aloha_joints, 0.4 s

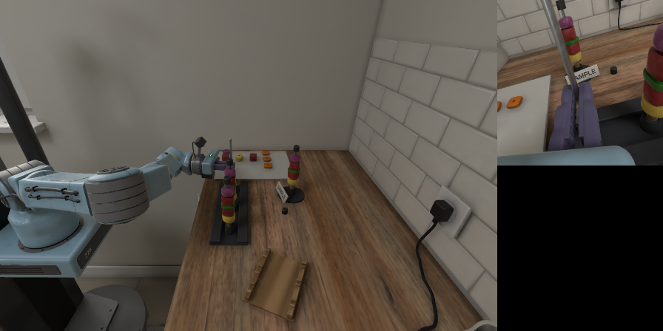R joints 31 75 78 130 56 -129 156, 613 112 109, 99 -14 0, -14 -99 0, 5. Torso joints 499. Camera 668 -561 503, 0 87 -50, 100 0 1
[0.545, 1.303, 1.360, 2.261, 0.971, -2.257, 2.724, 0.07, 0.499]

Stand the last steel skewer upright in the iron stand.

[0.549, 1.403, 1.369, 2.257, 0.907, -2.293, 2.675, 0.00, 0.500]
